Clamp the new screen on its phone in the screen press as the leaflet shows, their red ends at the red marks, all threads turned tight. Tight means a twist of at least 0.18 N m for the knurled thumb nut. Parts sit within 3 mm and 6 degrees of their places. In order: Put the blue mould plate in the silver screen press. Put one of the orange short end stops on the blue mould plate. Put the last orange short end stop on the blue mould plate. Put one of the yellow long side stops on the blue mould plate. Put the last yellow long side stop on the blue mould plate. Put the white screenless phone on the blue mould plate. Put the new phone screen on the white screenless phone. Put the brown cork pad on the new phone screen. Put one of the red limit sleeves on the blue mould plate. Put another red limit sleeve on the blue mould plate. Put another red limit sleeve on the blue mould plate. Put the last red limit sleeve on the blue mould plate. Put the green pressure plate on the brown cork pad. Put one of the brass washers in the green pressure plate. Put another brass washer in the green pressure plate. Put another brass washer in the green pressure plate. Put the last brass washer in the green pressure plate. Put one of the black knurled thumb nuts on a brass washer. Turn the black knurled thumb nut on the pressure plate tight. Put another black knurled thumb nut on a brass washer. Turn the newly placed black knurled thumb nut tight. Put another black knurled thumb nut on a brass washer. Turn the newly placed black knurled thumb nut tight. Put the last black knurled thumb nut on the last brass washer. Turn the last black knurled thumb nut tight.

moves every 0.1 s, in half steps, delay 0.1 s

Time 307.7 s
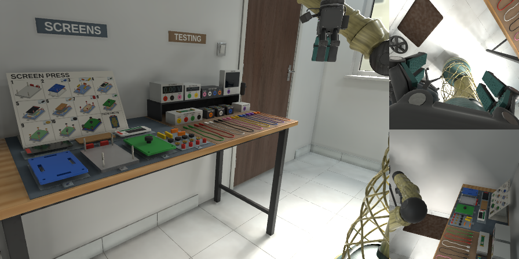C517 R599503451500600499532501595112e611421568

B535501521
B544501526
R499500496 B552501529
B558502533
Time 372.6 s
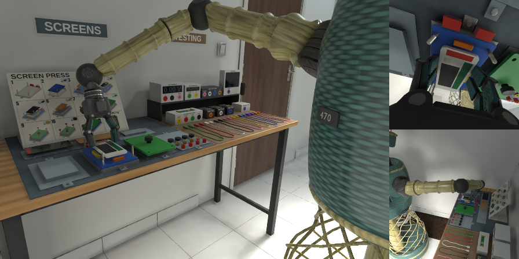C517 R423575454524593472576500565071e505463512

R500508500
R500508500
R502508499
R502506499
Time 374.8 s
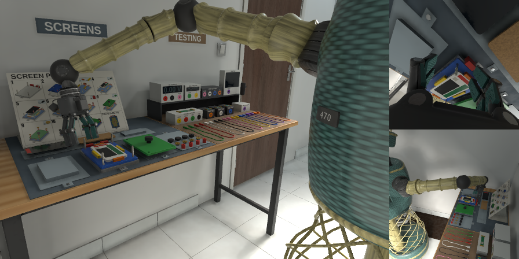C517 R404574455523596485536506593080e491467499

R400506501506422508500e436536418
R405508500507426505500
R412508502507430505500
R423504500505440503500
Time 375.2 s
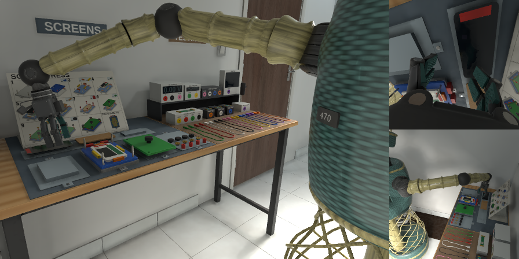C517 R380575456521598502472504596080e477475481

R439504501506452501500
R454504501506466501500
R473502501506478501500
R486498501503488500500
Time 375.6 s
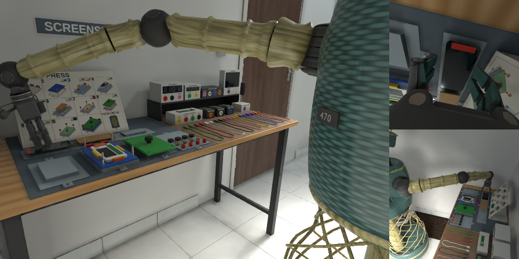C517 R366576457518598512439501579080e468482467

hold
R499500498501498502500
hold
R502498499
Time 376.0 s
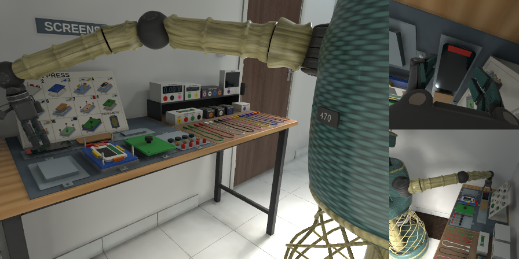C517 R364576457517597514434501576080e467483465

hold
hold
hold
R502510499500500500504
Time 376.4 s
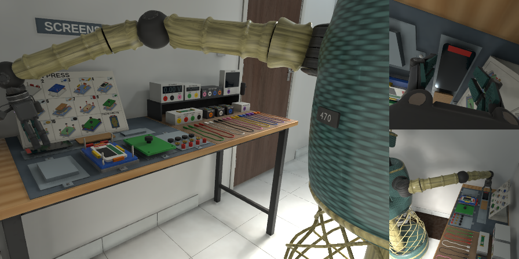C517 R364576457517597515434500575080e467483465

R502520499
R502522499
R502516499
Re501508504
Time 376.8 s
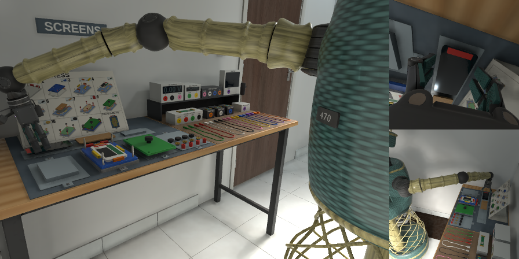C517 R364580457517597515434500575084e467485464

hold
hold
hold
R502500499500500500483
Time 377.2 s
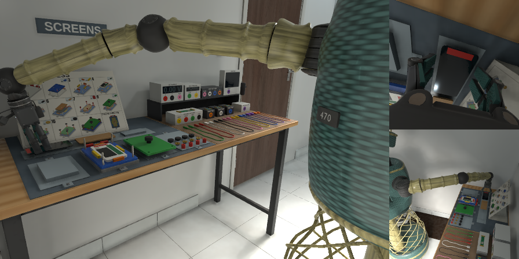C517 R364581457517597515434500575084e467486465

R502498499
hold
hold
hold
R503486497500502500500
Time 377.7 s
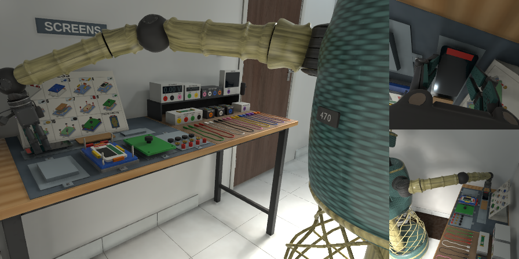C517 R364581457517597515434500575071e467486465

R509470498500506500500
R530448499500522503500
R550434498498538507500
R567438500497550505500e551434579
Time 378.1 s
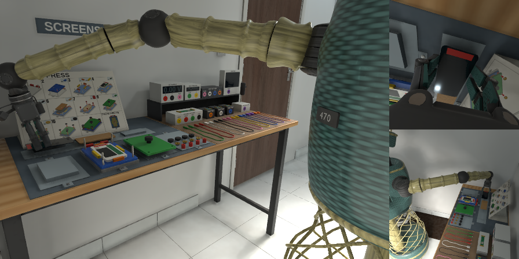C517 R367575456517598514440499580071e469480469

R576454498495556504500e553444578
R577478497497560503500e553456573
R580492497497562503500e554464570
R583500497497564500500e554474567
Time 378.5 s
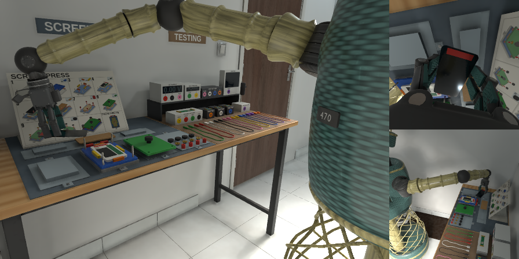C517 R382566456516599505477499597071e481466485

R586502498496564498500
R583504497496562498500
R583504497496562495500
R583502497496562495500e554486554
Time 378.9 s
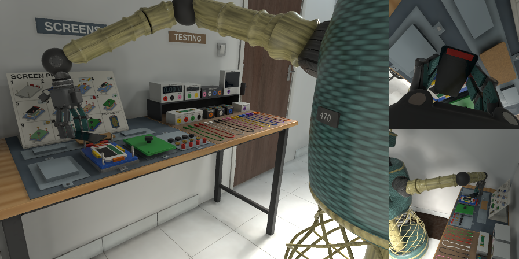C517 R400566455515599496524501597071e493460499

R579504496495560494500e554492554
R570512497497554493500e545496543
R557520498497544493500e534502532
R537528498498530494500e518508519
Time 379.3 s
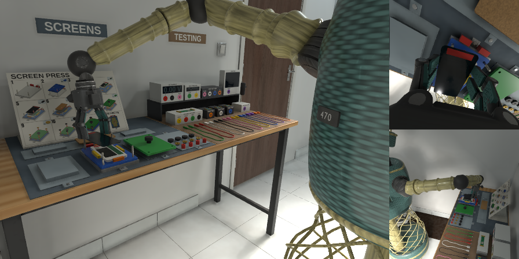C517 R415567454514598487560502580071e505457509

R523532500500516497500e505512509
R512528498500508497500
R507518499499504498500
R502506499
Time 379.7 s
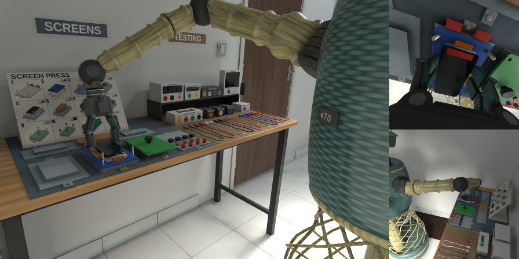C517 R423574454515598483574500567071e507460512

R502500499
hold
hold
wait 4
R502502499502502499500
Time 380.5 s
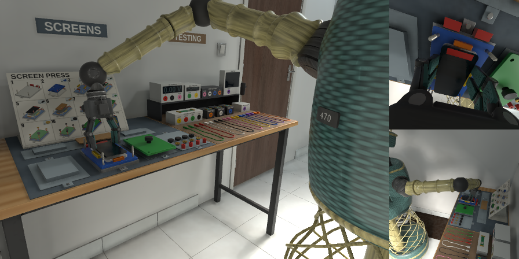C517 R423576454515597483575500566071e507460512

R502504499
R502504499
R500504500
R500506500
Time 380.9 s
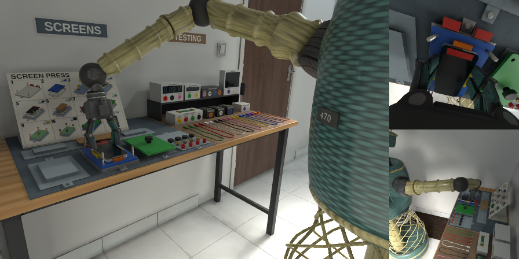C517 R423577454515597483576499565071e506460512

R500504497
hold
hold
hold
hold
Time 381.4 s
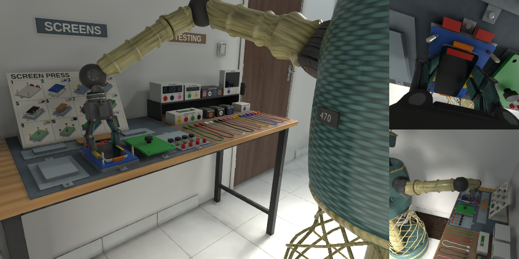C517 R423577454515597483576499565071e506460512

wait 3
R502498499500500500510
R502498499500500500508
hold
R499500498
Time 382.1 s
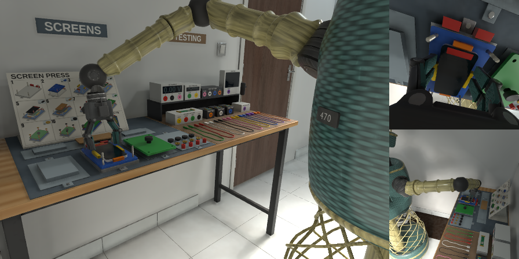C517 R423577454515597483576500565080e506460512

R499494498
R498480501500502500500
R496462508503512500500
R488448523509528498500
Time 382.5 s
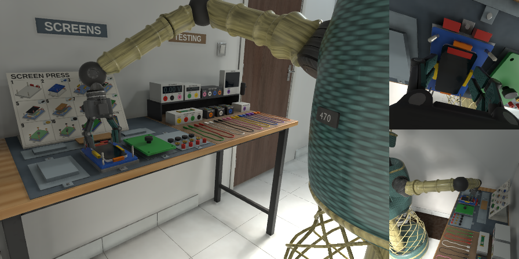C517 R423575454515597483577499564079e507459512

R478448536513546497500e513468497
R466472548516564497500e504476492
R461498557516574497500e492480483
R459508561516578497500e488480479
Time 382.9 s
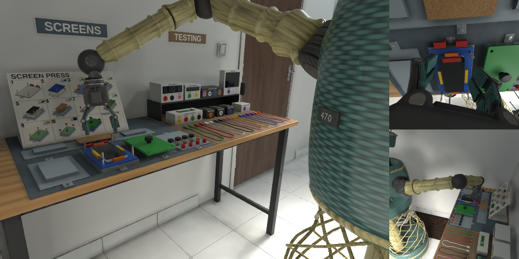C517 R417567463511599487596493529079e509453511

R461510560516578500500e487480477
R461512560515578503500e483484475
R461518557514576504500e479488474
R464530555513570503500e476496473
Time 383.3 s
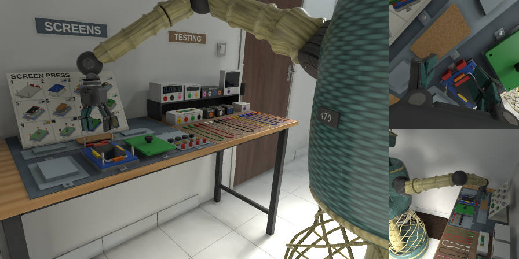C517 R410569475506600492597492476079e506450506

R469536548511564504500e476504476
R475532539509552505500
R481522528507538505500
R490512516503524503500
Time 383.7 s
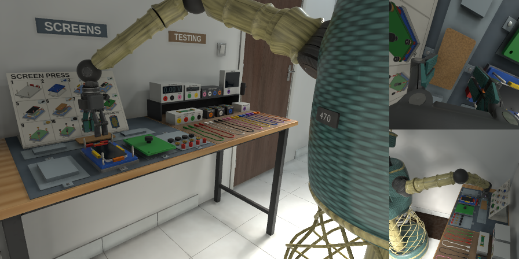C517 R402577487501600499572498431079e500450501

R495506509501512502500
R498502504501504502500
hold
hold
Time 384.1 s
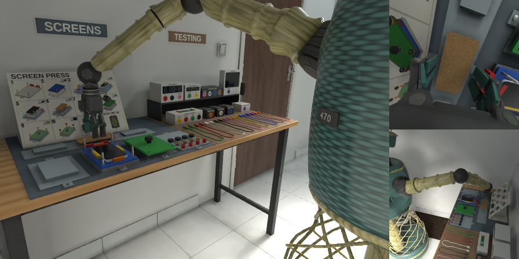C517 R401578489500600499566499425079e498451500

hold
hold
R502504499500500500503
R502508499
R502512499
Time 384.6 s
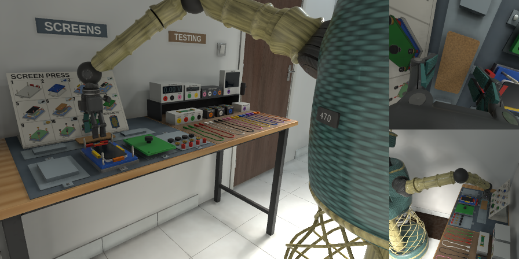C517 R401578489500600500566500425081e498451500

R500512500
R500510500
R502506499
hold
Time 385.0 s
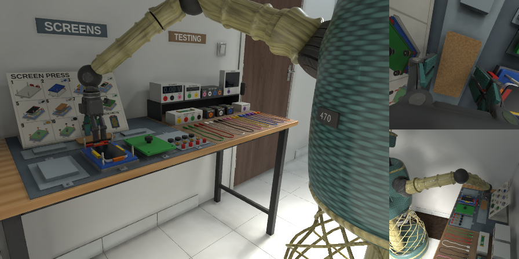C517 R401581489500600500566500425082e497452499

hold
hold
R499498498500500500481
hold
R502500499
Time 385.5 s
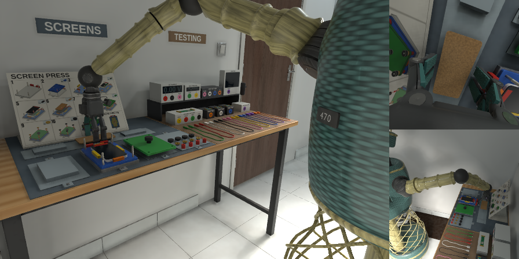C517 R401582489500600500566500425081e497452499

R502500499
R503492497500498500500
R505478493500492500500e511490507
R515458477501476502500e522476511
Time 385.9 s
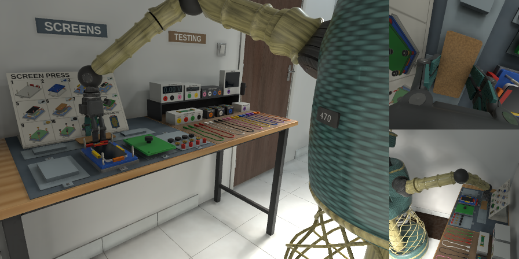C517 R401581489500600499566500425067e497452499

R529440456501454502500e533464515
R541440439502434499500e537466517
R547454431500424497500e532476518
R551476426500418497500e525486515
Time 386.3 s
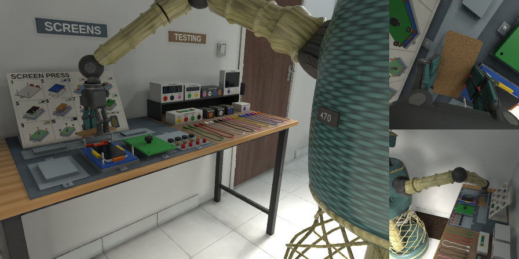C517 R407570481499600500587501450067e504445502

R551492423499416498500e517494515
R552500424499416498500e513500513
R551500426499418498500e509504511
R546504432500426500500e505504506
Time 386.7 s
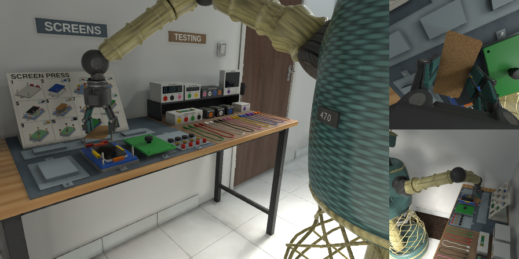C517 R418567464500600500599500511067e508443505

R541510439500434500500e500506503
R532522454499450498500e493512501
R520532468499466498500e486516499
R513534482499480498500
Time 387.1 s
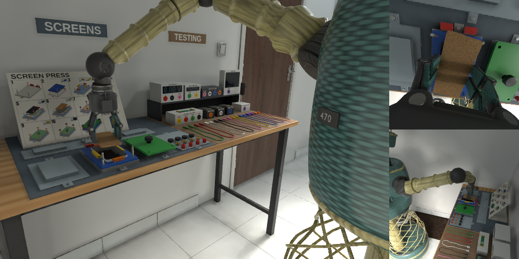C517 R425569452500600501584500554067e508444506

R507524489500490500500
R505512493498496501500
hold
R500500500500500500500
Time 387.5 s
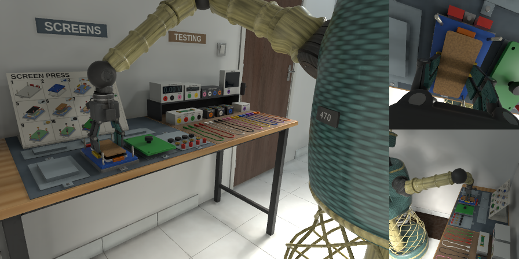C517 R428576449500600500576500565067e506446505

hold
hold
R502498499
hold
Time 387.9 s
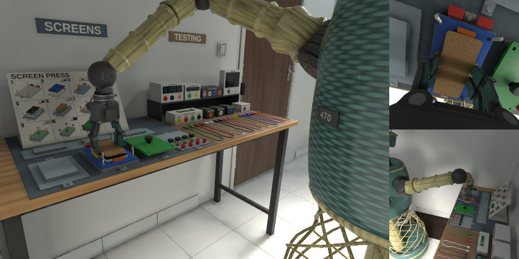C517 R428576449500600500576500566067e506446505

hold
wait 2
R502500499
R503502497500500503500
R503504497
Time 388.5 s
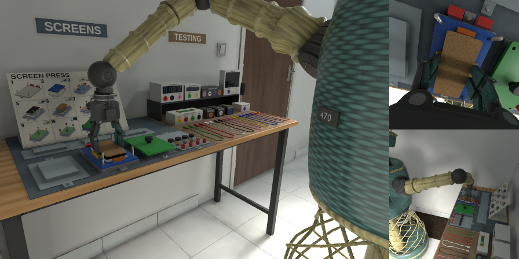C517 R428576449500600500576500565067e506446505

R502504499498500501500
R500504500
hold
R500500500
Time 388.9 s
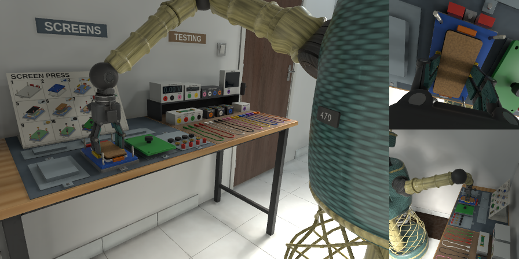C517 R428577448499600499576502565067e506447505

hold
hold
R502500499501500502510
R502500499501500502508
R502500499500500500500
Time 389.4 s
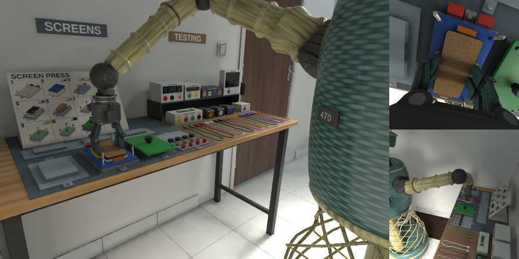C517 R428577448498600499576502566072e506447505

hold
R503492500
R507480502
R530472509e536490525
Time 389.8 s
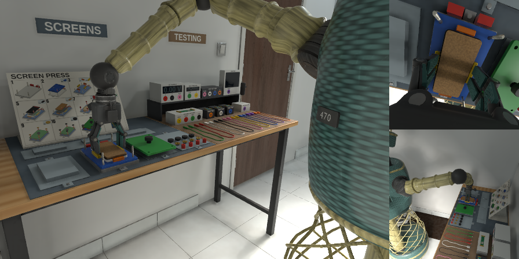C517 R429576449499600499576502565075e506446506

R566470521e561490546
R593470533e583486559
R604472539e596492564
R608486539e598504564
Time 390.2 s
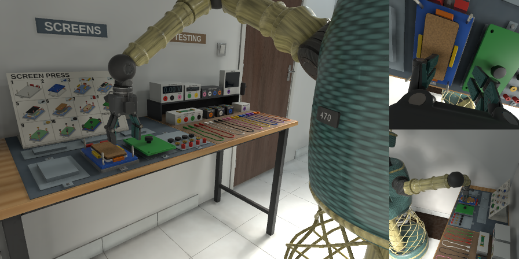C517 R444570454498600499576502565075e519443514

R610502537e594518563
R610514537502500496500e591524558
R609520536e571488525
R603522535503498497500e544422478
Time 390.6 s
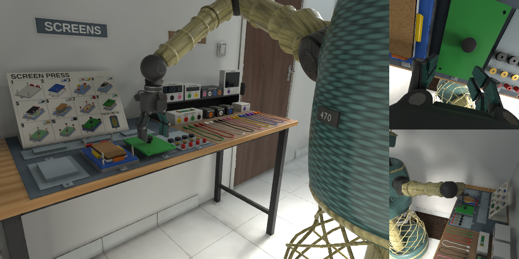C517 R468571462498600498575502566075e541447528

R596518533503498497500e518384442
R588516526e499386429
R572512519e486406429
R554508516e481432438
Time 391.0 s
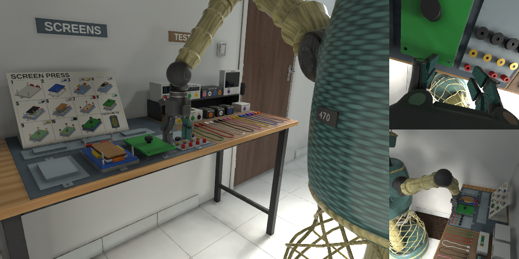C517 R488575468499600499575501566075e547427519

R533506515e483458457
R516506513e488478476
R507504505
R503498497
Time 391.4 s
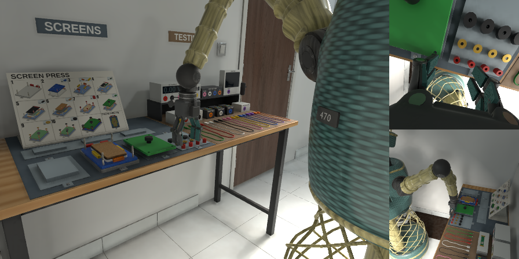C517 R494577471499600499575501566075e544416510

hold
hold
hold
hold
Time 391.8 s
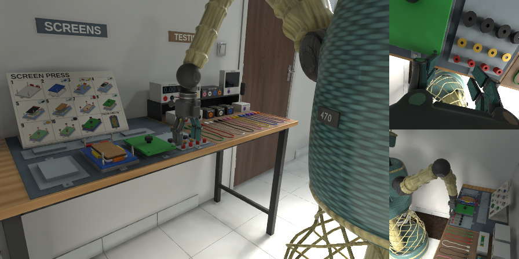C517 R495577471500600500575500566075e544416509

hold
R502502499500500500460e490494490
R500504500500500500460e481488479
R497504500500500500460e477486475
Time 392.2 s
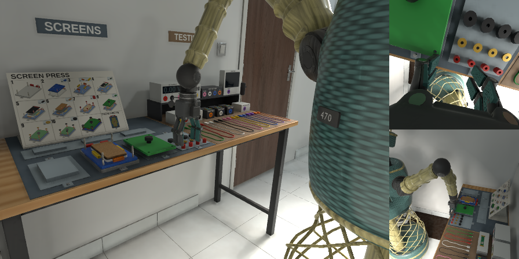C517 R495577471500600500575500566062e543416508

R499504498500500500472e476488473
R500506500e477490475
R500508500e476490473
R500510500e470492473
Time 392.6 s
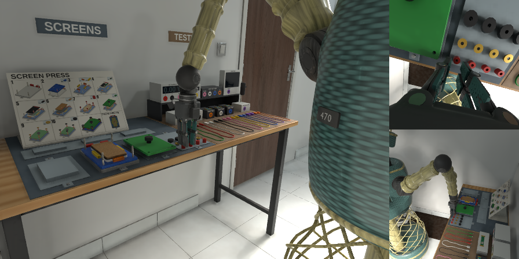C517 R494578471500600500575500566022e538413503

R500514500e466496474
R499514498
R499510498
R500504500
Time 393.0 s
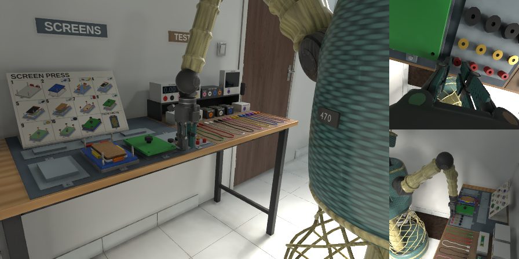C517 R494581471500600500575500566022e531412498

hold
hold
hold
R500500500500500500478
hold
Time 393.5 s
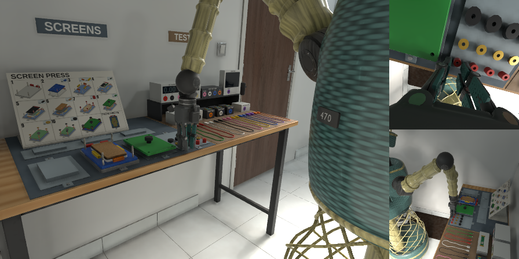C517 R494582471500600500575500566022e530412498

hold
hold
R499490498
R497476497500502500500
